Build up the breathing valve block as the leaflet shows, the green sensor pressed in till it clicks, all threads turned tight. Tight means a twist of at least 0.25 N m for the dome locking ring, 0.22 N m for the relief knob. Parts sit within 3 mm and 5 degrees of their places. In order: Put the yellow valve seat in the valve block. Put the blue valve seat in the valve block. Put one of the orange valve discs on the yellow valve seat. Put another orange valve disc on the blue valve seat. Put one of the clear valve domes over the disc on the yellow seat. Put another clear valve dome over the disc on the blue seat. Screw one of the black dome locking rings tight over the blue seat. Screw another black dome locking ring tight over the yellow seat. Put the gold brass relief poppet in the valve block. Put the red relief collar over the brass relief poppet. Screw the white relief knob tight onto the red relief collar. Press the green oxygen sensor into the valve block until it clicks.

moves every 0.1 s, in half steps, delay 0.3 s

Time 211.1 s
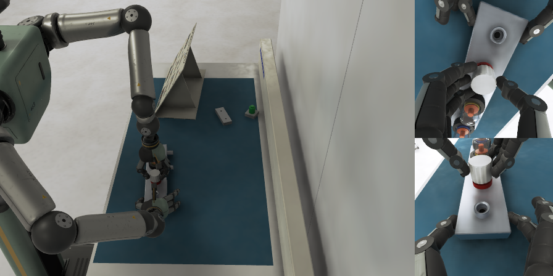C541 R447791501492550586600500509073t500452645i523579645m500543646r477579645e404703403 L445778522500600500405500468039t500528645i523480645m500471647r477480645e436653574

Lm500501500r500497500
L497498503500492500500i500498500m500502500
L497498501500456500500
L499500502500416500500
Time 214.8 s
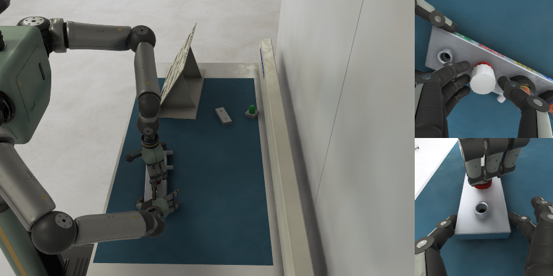C541 R447791501492550586600500509073t500452645i523578645m500542646r477578645e404703402 L445778523500600500456500590040t500530645i523472646m500472647r477472646e436679589

Lt500492496i500500499m500506498r500500499
L499498502500506500500t500493497
L499498502500544500500t500491498i500504500m500509499r500504500e502484494
L499496502500586500500
L499498502500604500500
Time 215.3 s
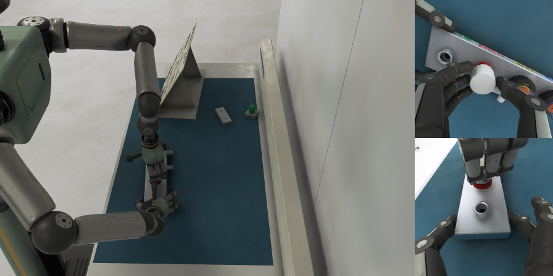C541 R447791501492550586600500509073t500452645i523578645m500542646r477578645e404703402 L445779523500600500456500590036t500526644i523475646m500472646r477475646e436679589

L500498500499608502500i500503500m500511498r500502500e503470486
L500498500499608502500t500491498r500502500
L500498500498608499500
L499498502498608499500m500512498r500502500
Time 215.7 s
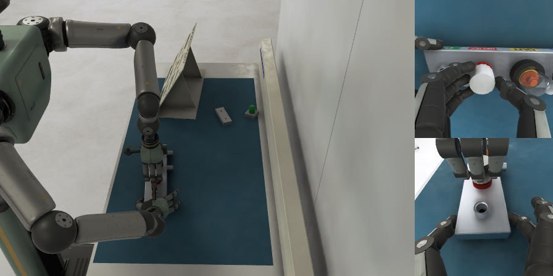C541 R447791501492550586600500509073t500452645i523578645m500542646r477578645e404703403 L446779523500600500507500600035t500524644i523478646m500472647r477479646e436675587

L499498502500608500500e502468482
L500498500502610501500
L500498500500608500500t500491498i500502500m500514497
L499498502499606502500e499470478
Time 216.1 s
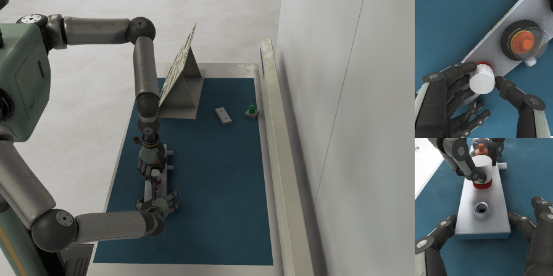C541 R447791501492550586600500509073t500452645i523578645m500542646r477578645e404702403 L446779523500600500577500564034t500524644i523480646m500472647r477481646e437669585

L497498501500606500500
L497498501500608500500
L499498502500608500500e499484485
L499498504500608500500
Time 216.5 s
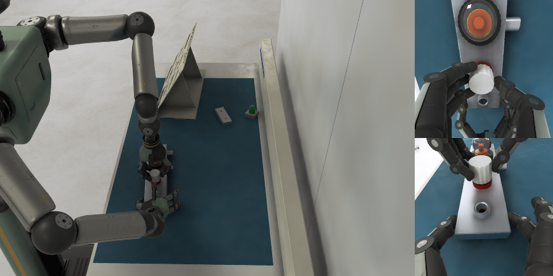C541 R447791501492550586600500509073t500452645i523578645m500542646r477578645e404703402 L446779522500600500599500488034t500523645i523481646m500471648r477481646e437662580

L499498504500608500500e500498500
L499498504500608500500
L499498504499608502500e500500500
L499498504500610500500e501506498
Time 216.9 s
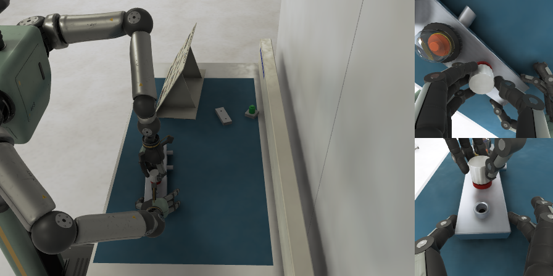C541 R447791501492550586600500509073t500452645i523578645m500542646r477578645e404703403 L446779522500600500559500420034t500524645i523482646m500472648r477481646e436657576

L499498504498606499500e501504504
L499498504500608500500e501506503
L499498504500606500500e500500500
L501498504500606500500
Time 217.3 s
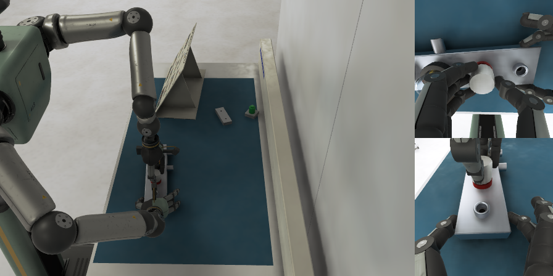C541 R447791501492550586600500509073t500452645i523578645m500542646r477578645e404703403 L445779522500600500483500402034t500524645i523482646m500472648r477481646e436657576

L501498503500600500500
L501498503500564500500
hold
L499498502498504499500
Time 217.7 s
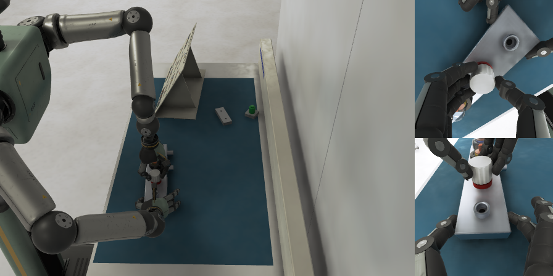C541 R447791501492550586600500509073t500452645i523578645m500542646r477578645e404703402 L445779522500600500417500444034t500524645i523482646m500473648r477481646e436655575

hold
hold
Lt500492498m500509498
Lt500497499m500503499
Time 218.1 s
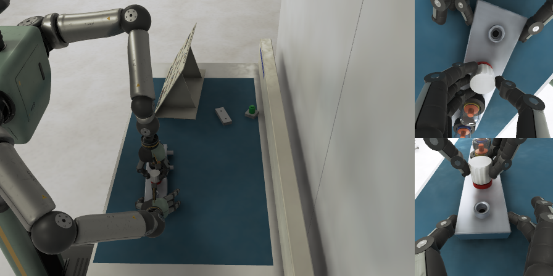C541 R447791501493550586600500508073t500452645i523578645m500542646r477578645e404703402 L445779522500600500404500471034t500525645i523482646m500473648r477481646e436653573

L501498503500498500500t500501500m500499500
Li500499500r500499500
L499498502i500498500m500499500r500498500
Lt500500499m500499500
Lt500502500i500496500m500497500r500496500
